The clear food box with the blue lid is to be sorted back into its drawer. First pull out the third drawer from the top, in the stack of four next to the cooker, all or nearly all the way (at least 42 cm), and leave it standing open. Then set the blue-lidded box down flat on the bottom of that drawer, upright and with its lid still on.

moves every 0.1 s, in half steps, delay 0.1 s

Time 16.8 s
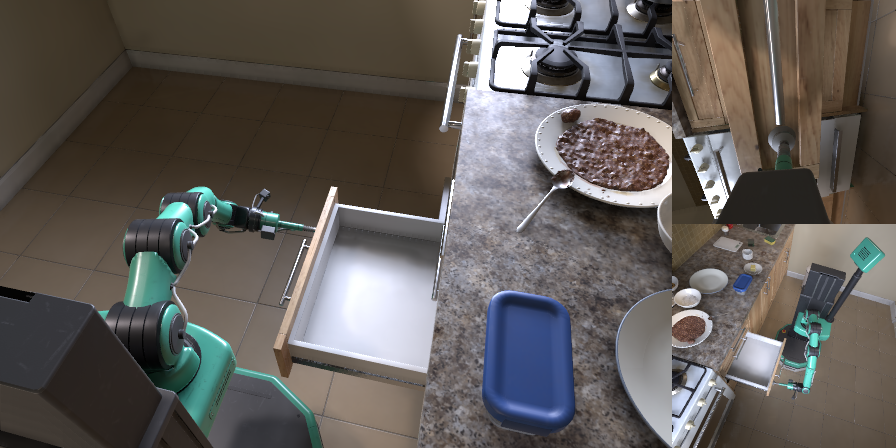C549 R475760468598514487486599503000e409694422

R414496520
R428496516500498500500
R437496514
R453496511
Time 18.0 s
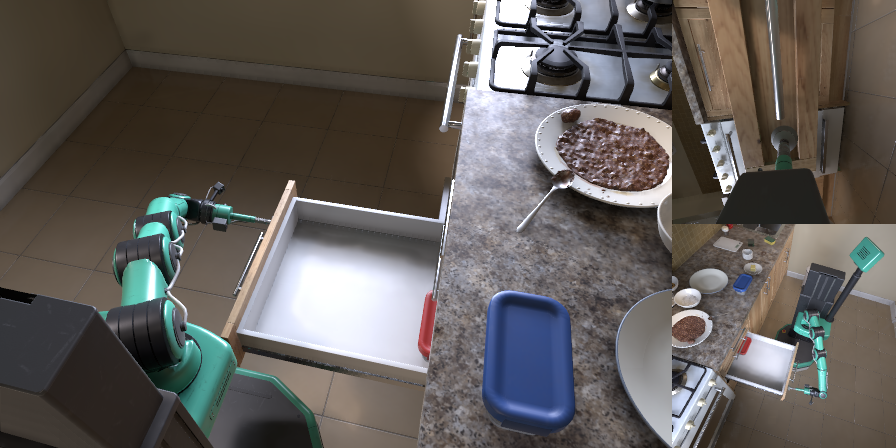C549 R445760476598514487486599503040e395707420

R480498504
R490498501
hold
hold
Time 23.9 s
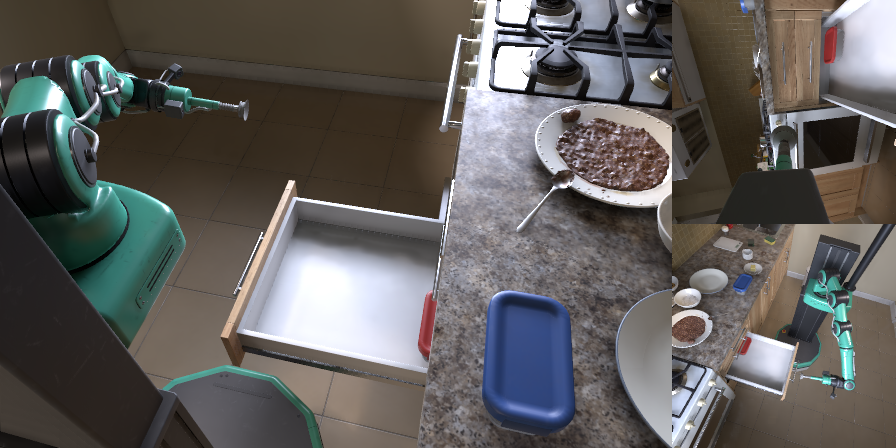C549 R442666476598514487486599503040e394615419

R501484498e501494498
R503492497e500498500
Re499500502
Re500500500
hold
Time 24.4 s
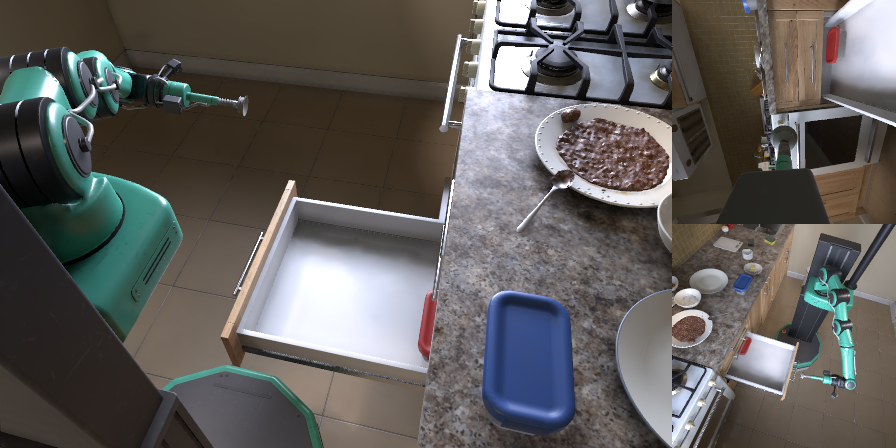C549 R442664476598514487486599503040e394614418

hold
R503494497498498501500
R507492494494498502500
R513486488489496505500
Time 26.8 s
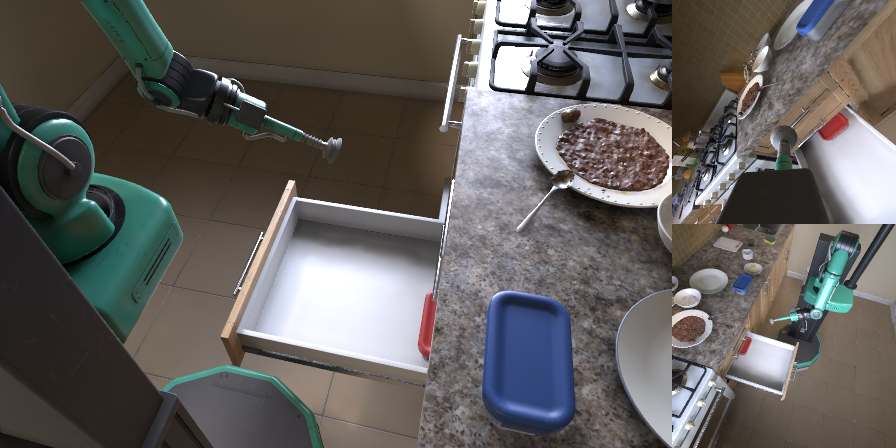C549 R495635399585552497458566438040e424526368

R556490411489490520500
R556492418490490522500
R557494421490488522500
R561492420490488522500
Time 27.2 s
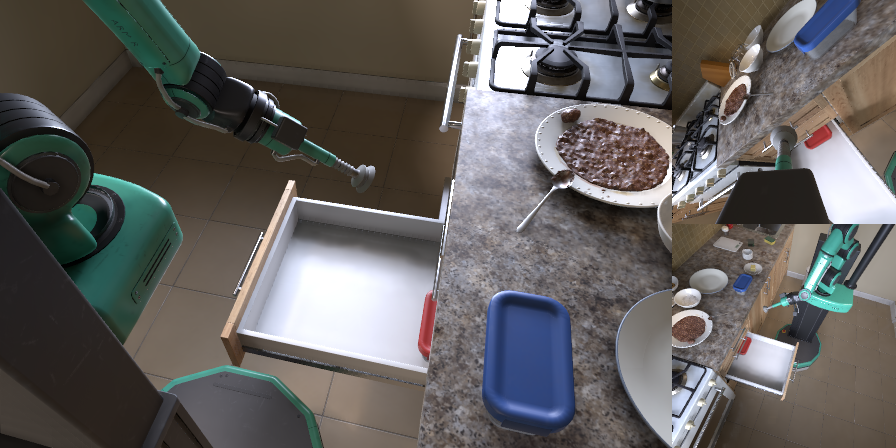C549 R507633381576565500454554429040e424519356

R563492414490488522500
R564486411492486523500
R564484409492486523500
R559484408492486523500
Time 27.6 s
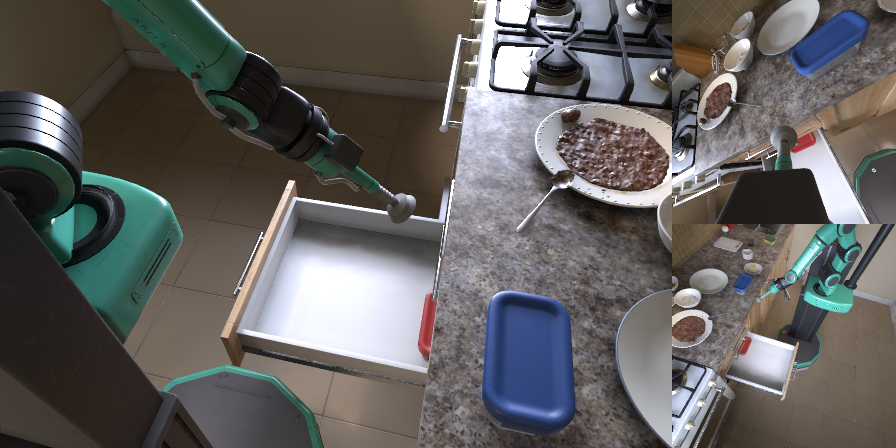C549 R520630363565576503455542421040e427517350

R557486407494484524500
R556488405497484526500
R556490403497484526500
R552494404496484524500
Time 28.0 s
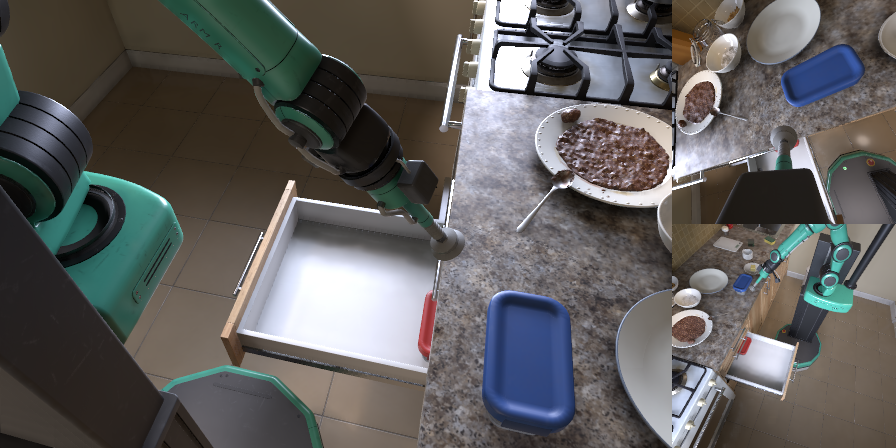C549 R531627344550587507458531415040e441515344

R550496407498482523500
R542500415498484521500
R532504429499486519500
R521506450499490513500
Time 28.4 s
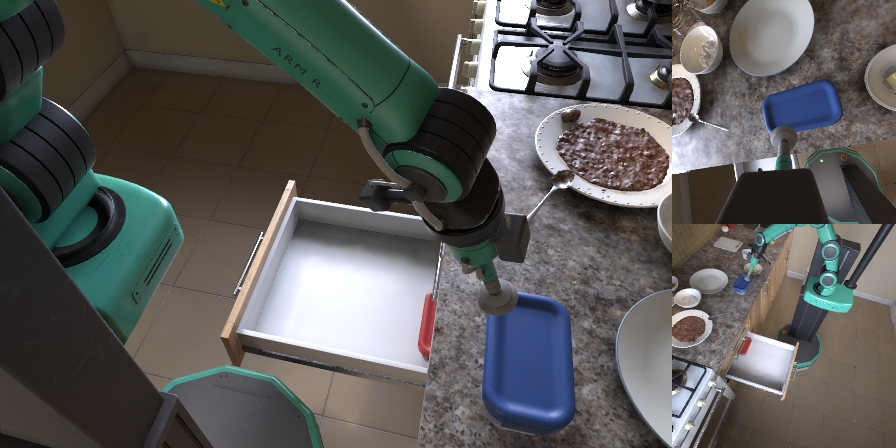C549 R541627324533594511464523410040e455522335

R513504467500492508500
R506502484
Re500520500
R499498502
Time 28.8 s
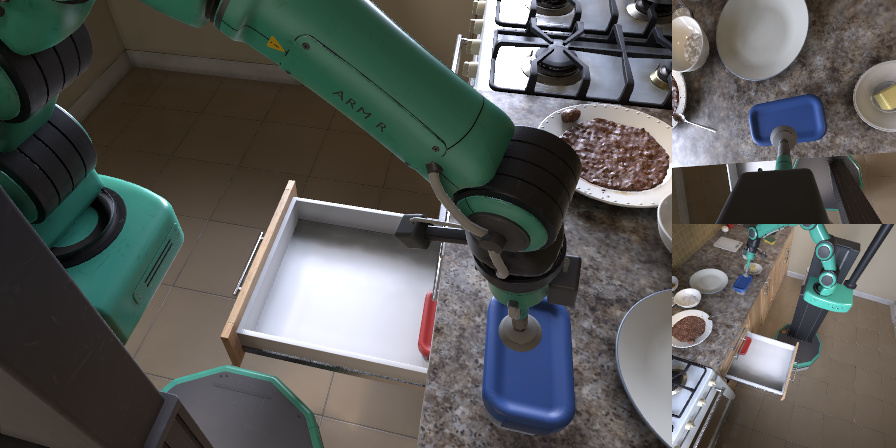C549 R544628317527595513468522408040e459525332

Re494514502
Re494516502
hold
hold
R498500507
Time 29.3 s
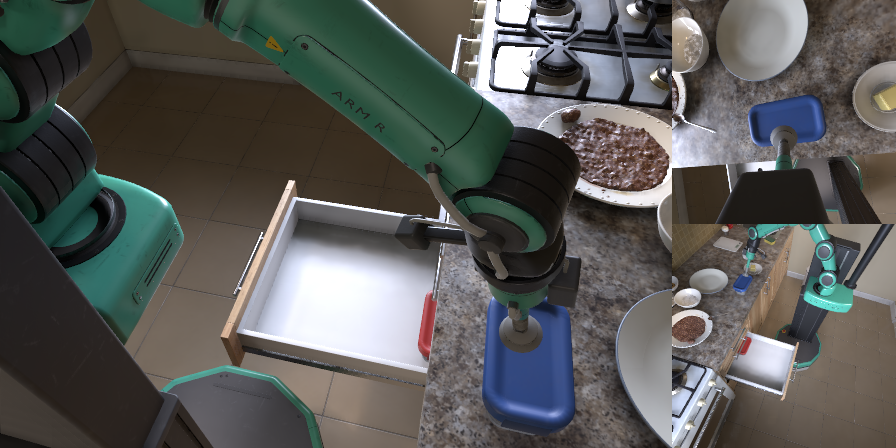C549 R544627318528595513467522408040e459525332

Re495516505
hold
hold
R507510502
R513524502
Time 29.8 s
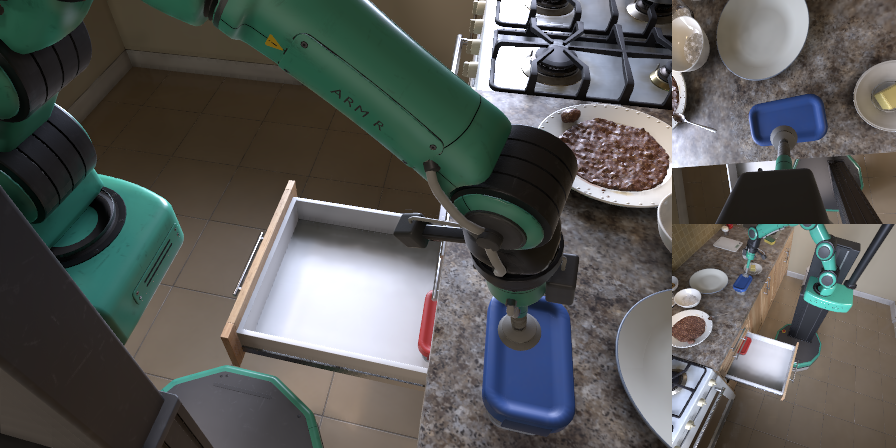C549 R544628318528595513467522408040e459525332

R520544505
R525554507
R523554508
R519544507
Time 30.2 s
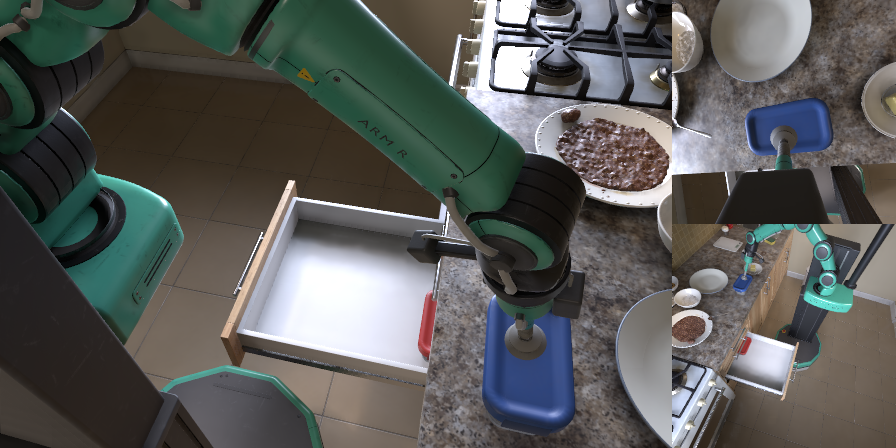C549 R548637319527595513467522408040e466531331

R512530507
R508522506
R505518505
R504516505
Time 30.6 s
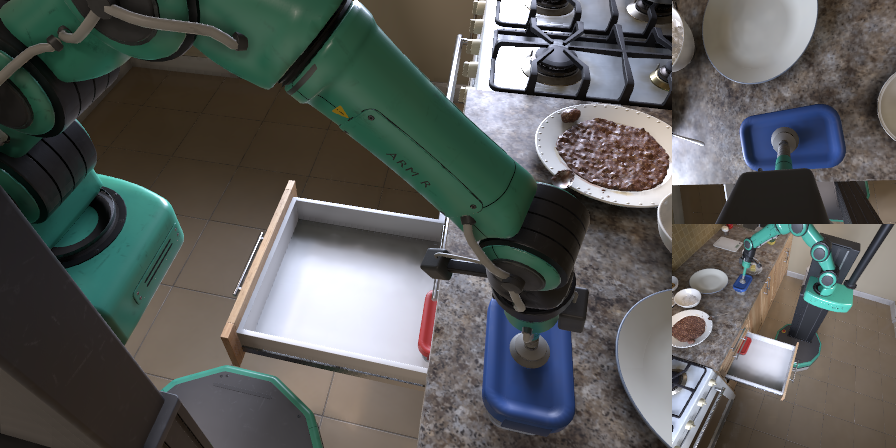C549 R551643320528595513467522408040e469535331

R501510504
hold
hold
R496502501500500500460
hold
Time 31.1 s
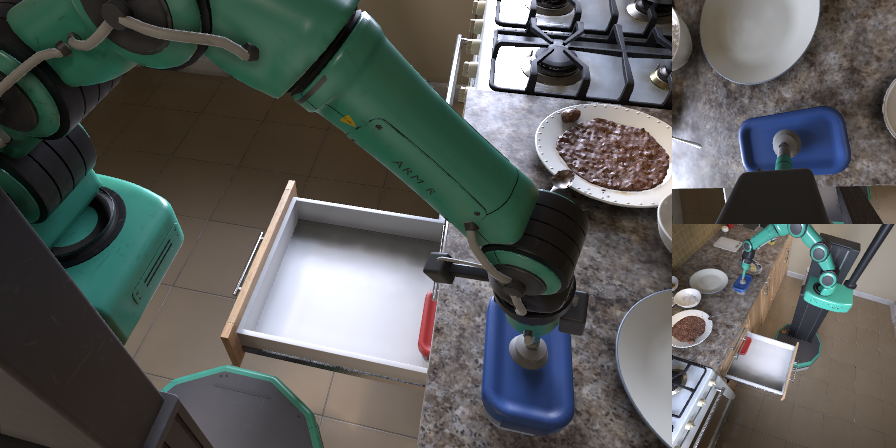C549 R552645320528595513467522408040e470536331

hold
hold
hold
R502502501500500500500
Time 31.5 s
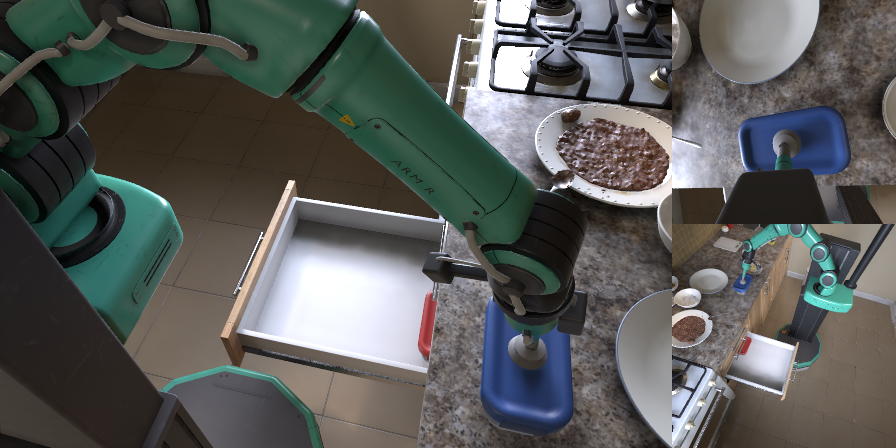C549 R551645320527595512467521408000e470536331

R509500502
R509494502
R505482503
R504464501
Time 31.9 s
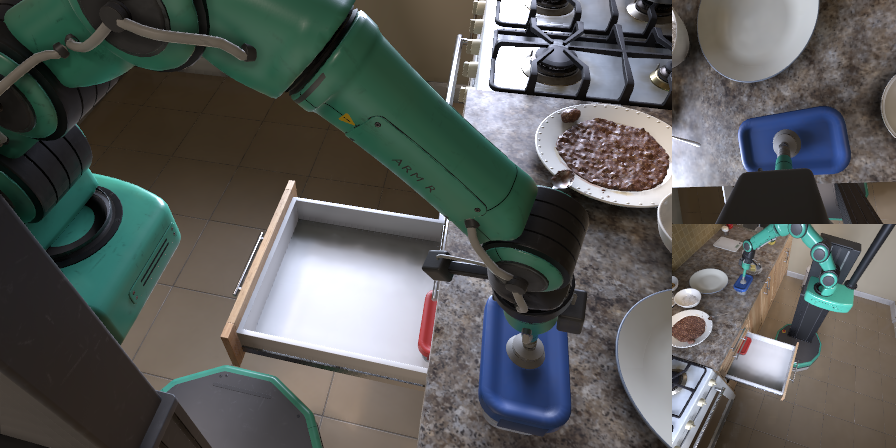C549 R551644320526596512467520408000e470536331

R502452501
R504450501
R502464501503500497500
R504482501
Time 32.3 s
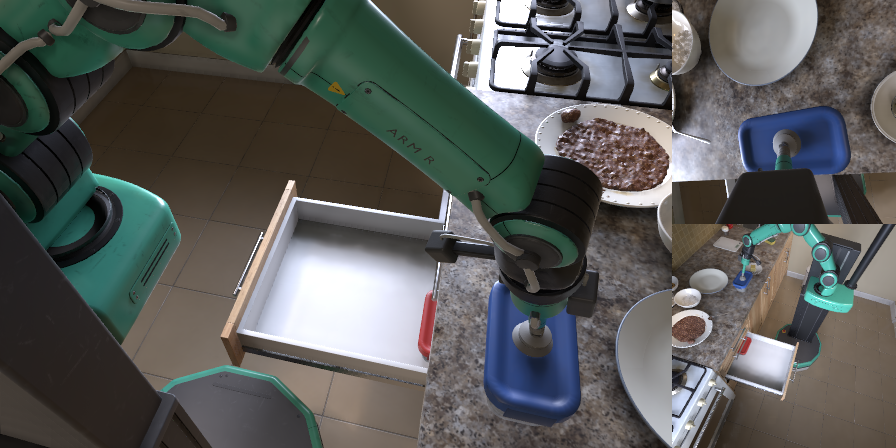C549 R551636320527596512467520408000e468533332

hold
hold
R502502501501500496500
hold
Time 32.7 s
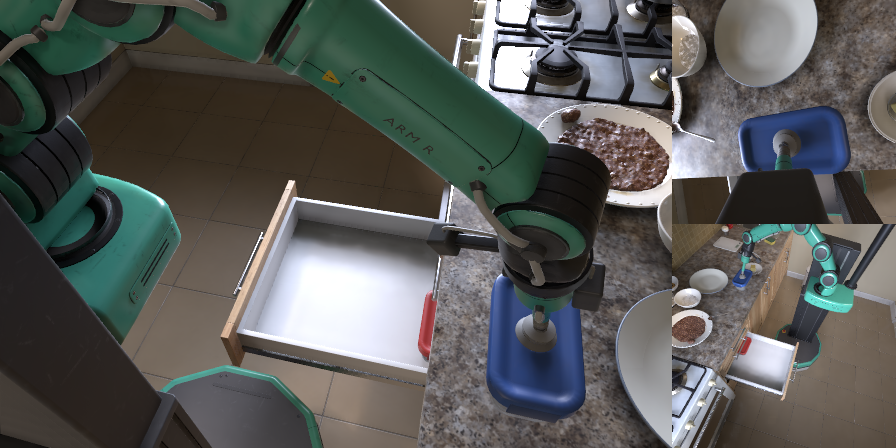C549 R551633320527595513467521408000e467532332

R502500501
hold
hold
hold
R507502502
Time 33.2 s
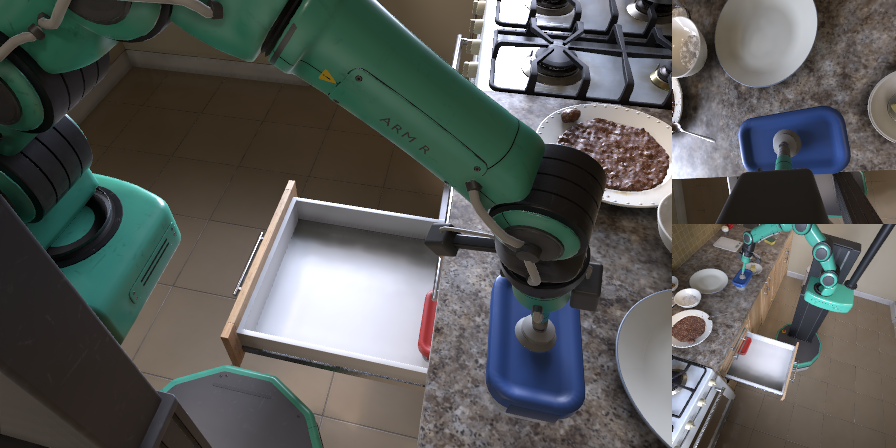C549 R551633320528595512467521408000e466532332

R509502502
R506502500
hold
hold
R498500513
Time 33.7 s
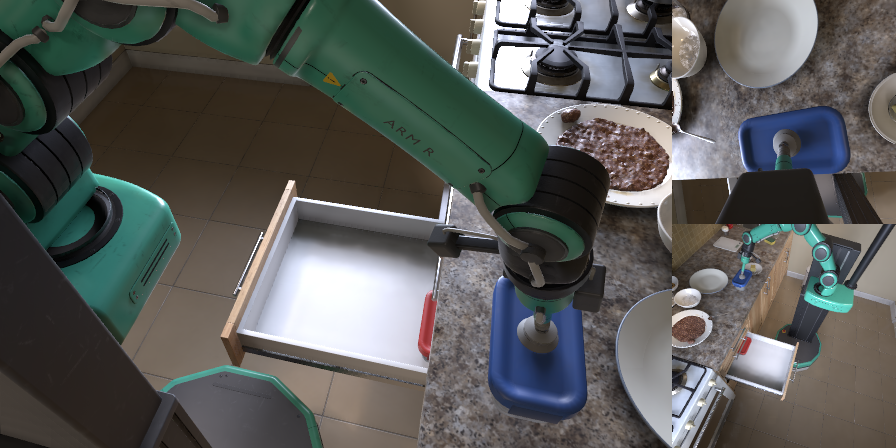C549 R552634320528595512467522408000e467532332

R489498526
R477496544
R468494557
R457494575
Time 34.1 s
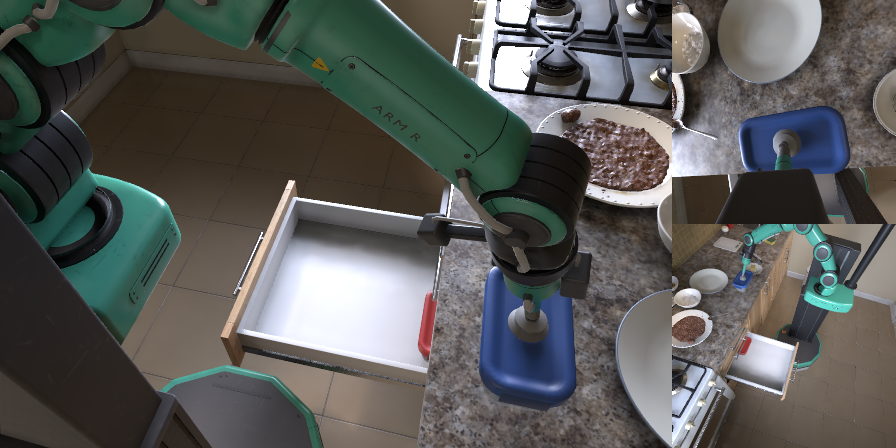C549 R548633326528595512467522408000e463528336

R451494585
R445494593
R444492595
R444492597
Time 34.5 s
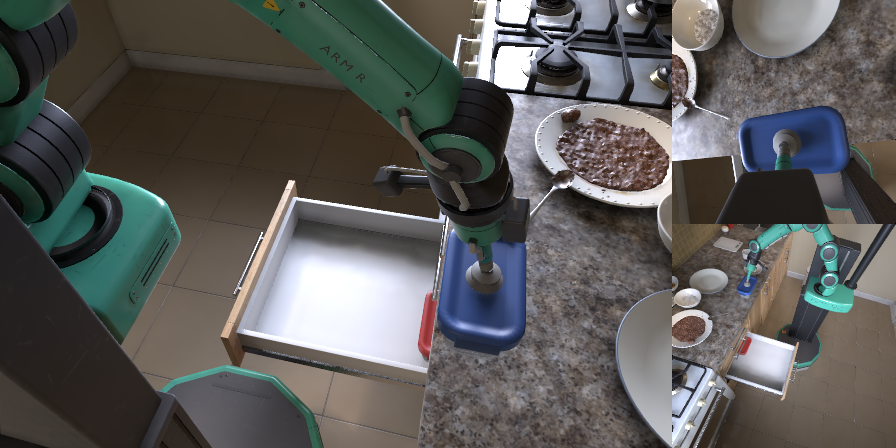C549 R537632344528595512467521408000e454520344

R446492596
R444494597502498499500
R444496595
R444502597502500499500
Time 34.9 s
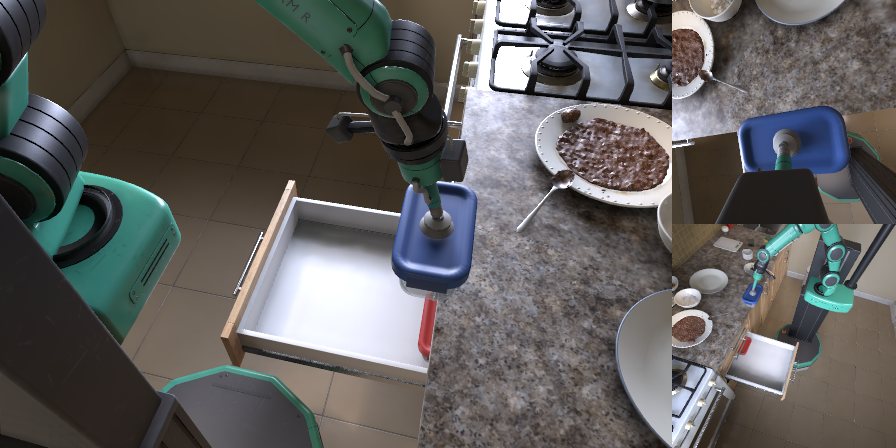C549 R525631363528595512468521408000e444516351

R447508598
R451522597
R456534594
R462548592
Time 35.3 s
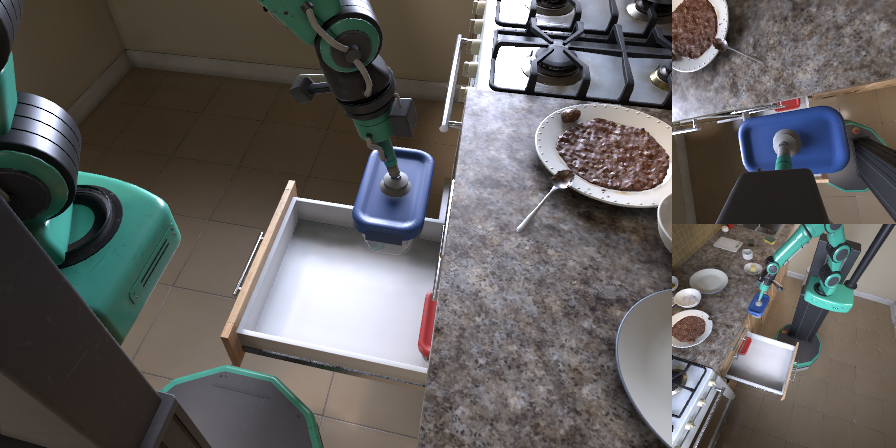C549 R514634383528595512467521408000e441515358

R466560586
R474574578
R481582572
R489592563501500498500
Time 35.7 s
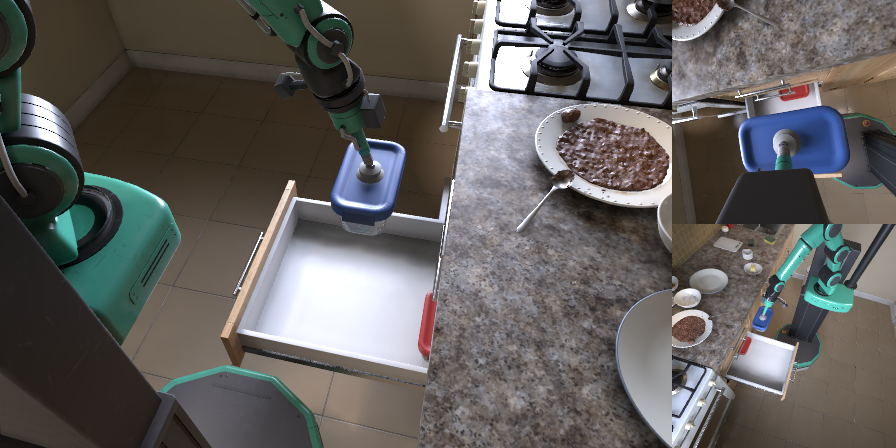C549 R507647400527596512467521408000e448522369

R494598554
R502602543
R507602538
R510602535
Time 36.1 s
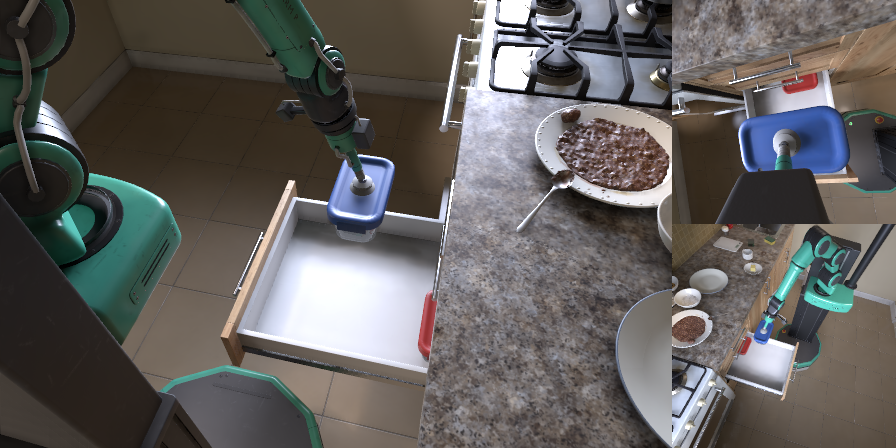C549 R506668411527596512467521408000e457537381

R513602532
R513604530
R512604528
R511604524501500498500
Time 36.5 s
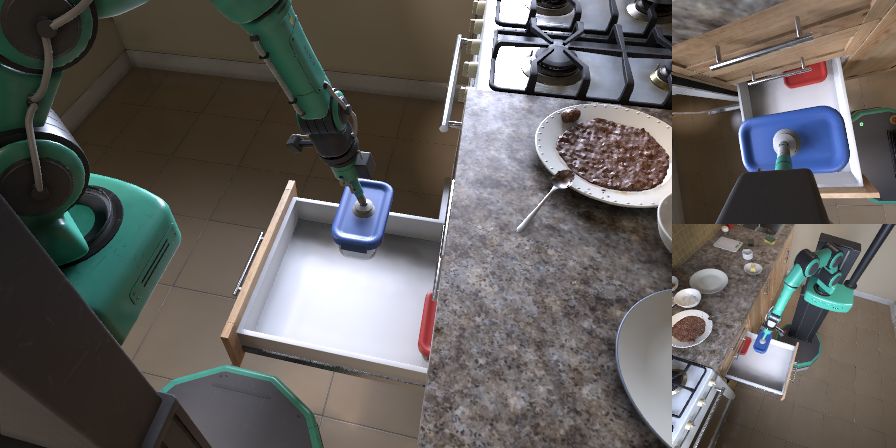C549 R506690418527596512467521408000e461558387

R512604521
R511608518
R511608518
R508610514
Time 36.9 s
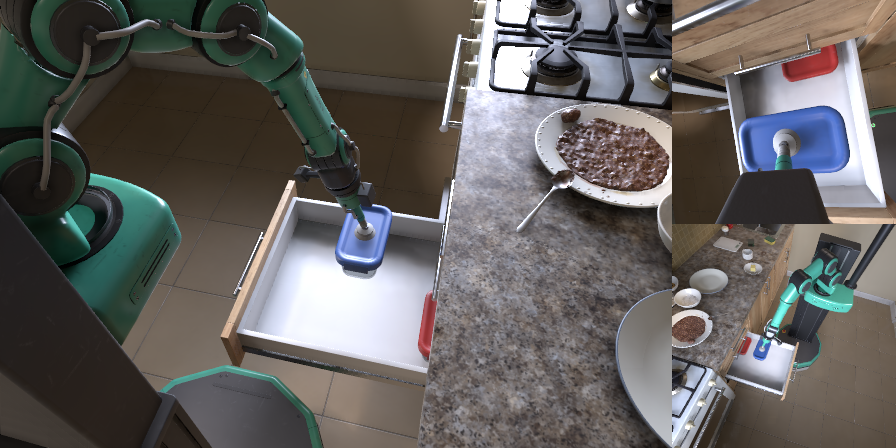C549 R507713421526596512467520408000e463580390

R510608512
R508604506
R508596506
R507584504
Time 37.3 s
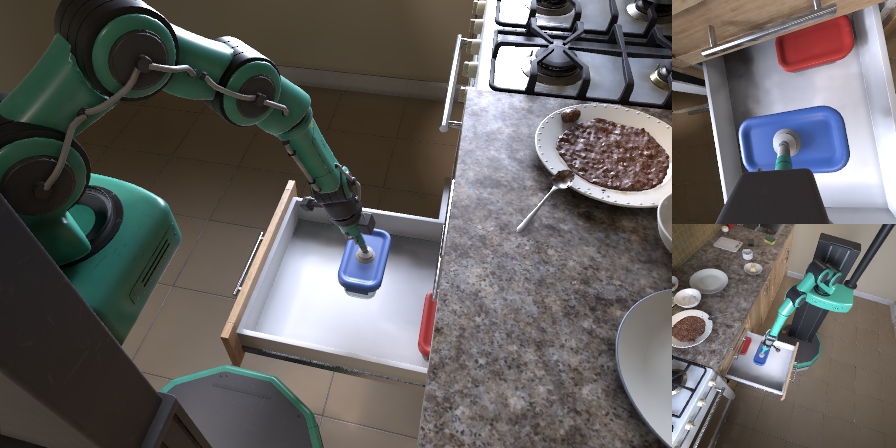C549 R508735423526596512467521408000e463602391

R507570504
R507554502
R505542503
R505532505
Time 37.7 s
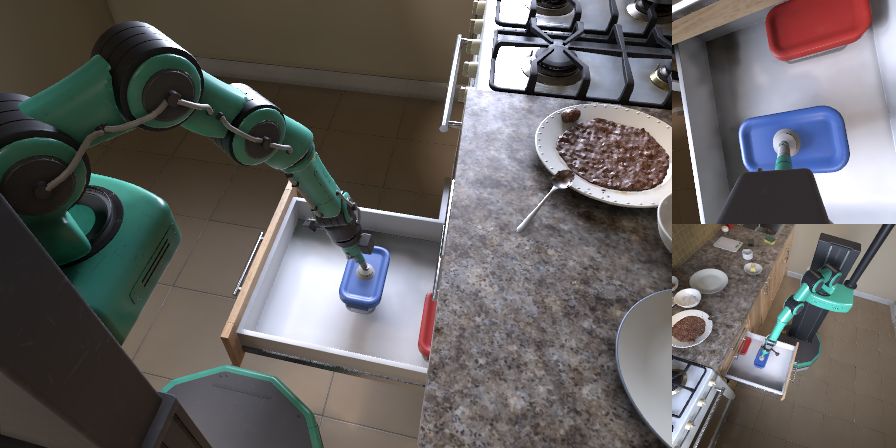C549 R508748423527596512467521408000e462614390

R505528503
R505522503
R504518501
hold
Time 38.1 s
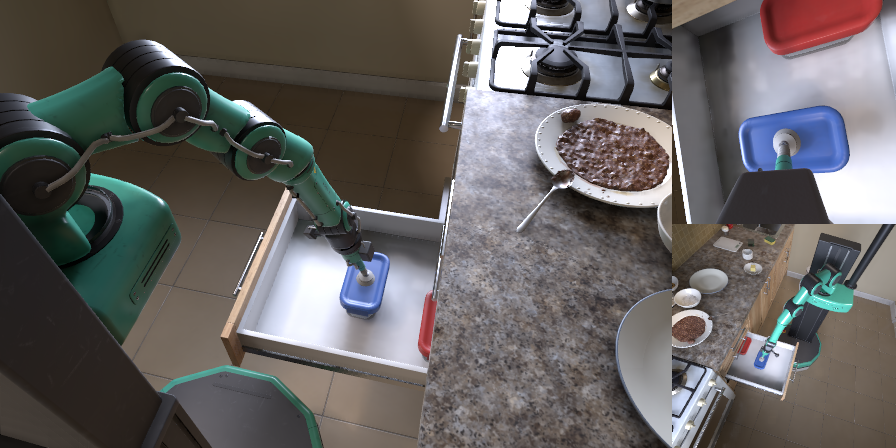C549 R508753423527595512467521408000e462619390

hold
R502508501498500501530
hold
hold
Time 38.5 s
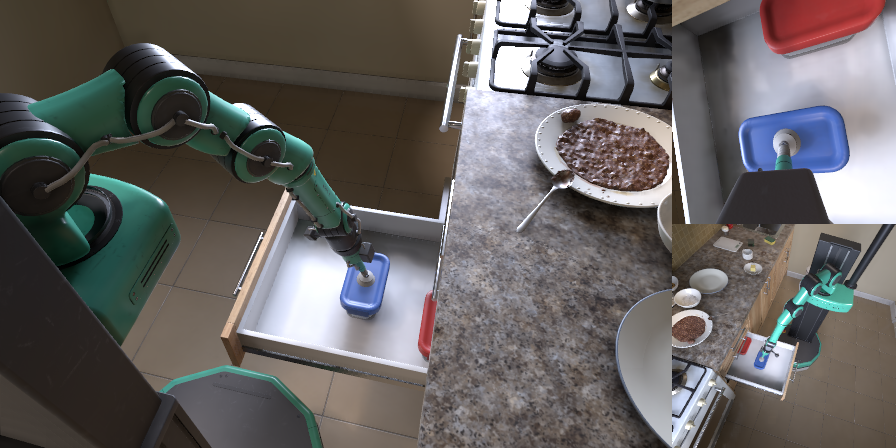C549 R508753423527596512467521408000e462619391

hold
R502502499
R498488499500500500500e505484505
R492474494
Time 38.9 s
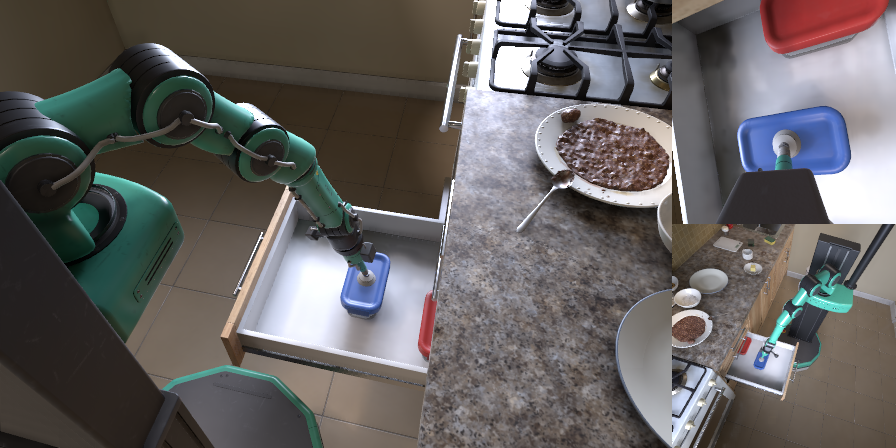C549 R509754424527596512467521408040e462618391

R488456493
R483442492
R479424491
R475416486
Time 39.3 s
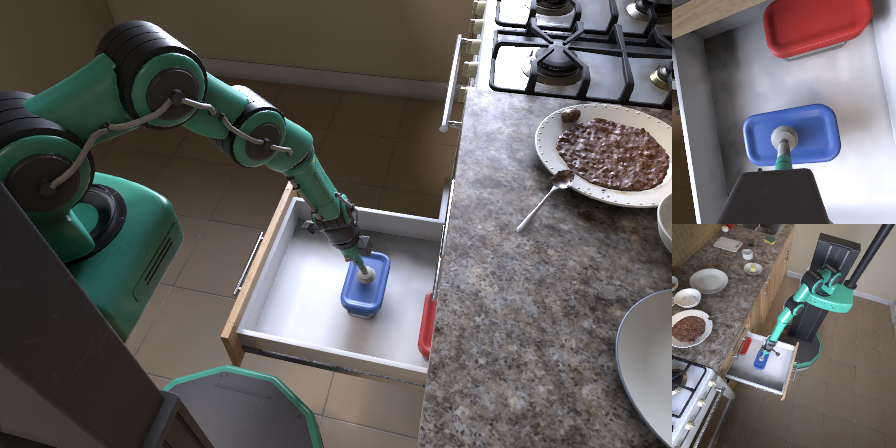C549 R506744422527596512467521408040e460606389

R478420488
R478434488
R485452492
R490466494
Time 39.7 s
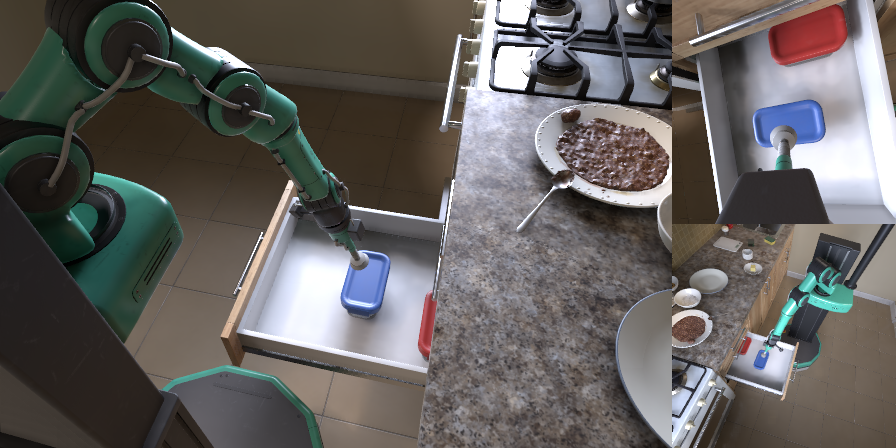C549 R502729420527596512467521408040e456592387

R495482495
hold
hold
hold
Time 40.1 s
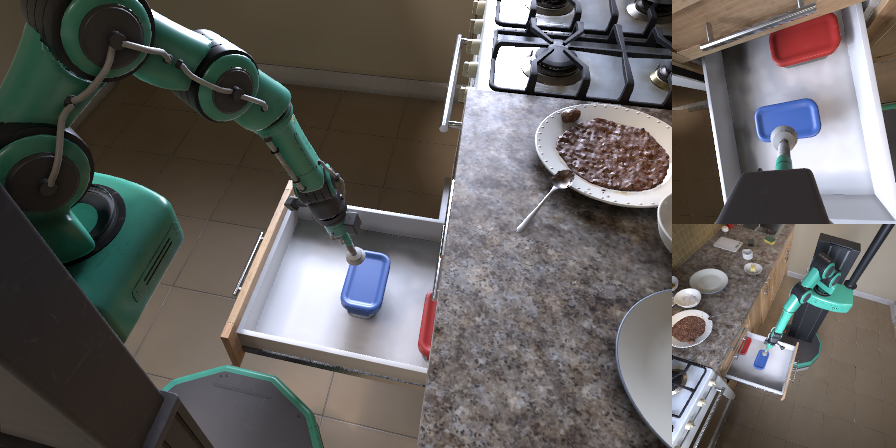C549 R501726420527596512467521408040e456590387

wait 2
R498498499
hold
R498496499
hold
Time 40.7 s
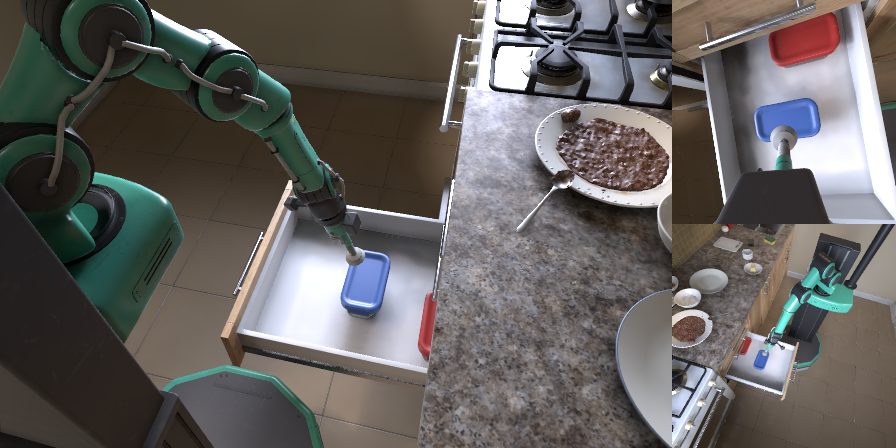C549 R500726420527596512467521408040e456590387

hold
hold
hold
hold
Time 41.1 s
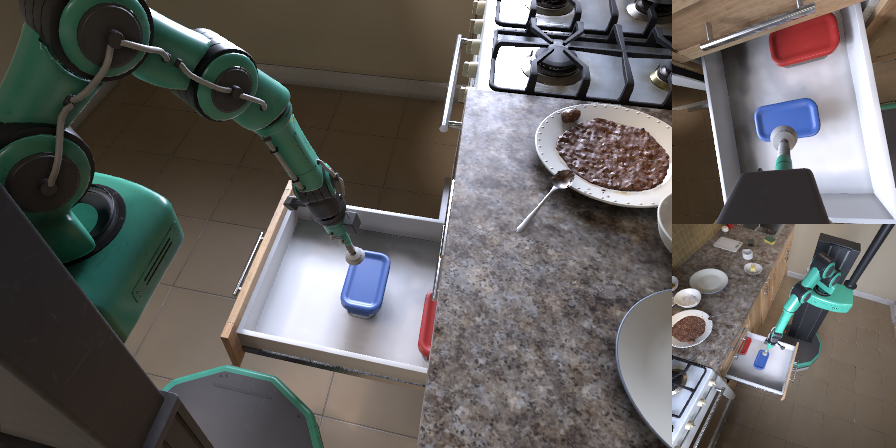C549 R500726420527596512467521408040e456589387

hold
hold
hold
hold
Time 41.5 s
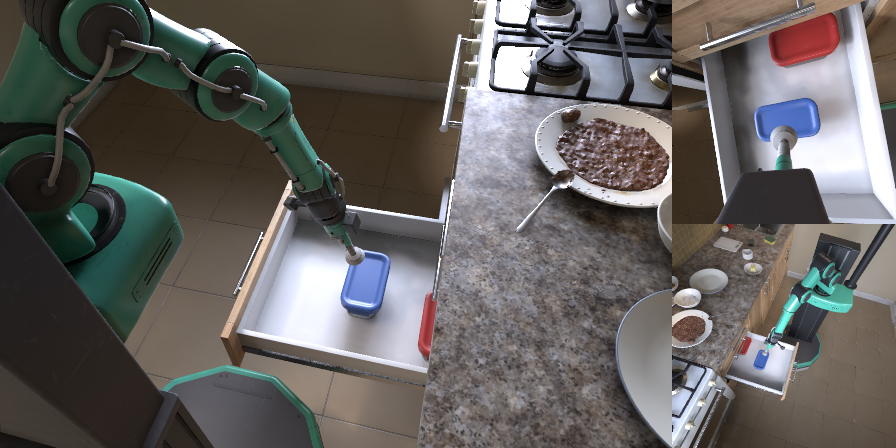C549 R500726420527596512467521408040e456589387

done
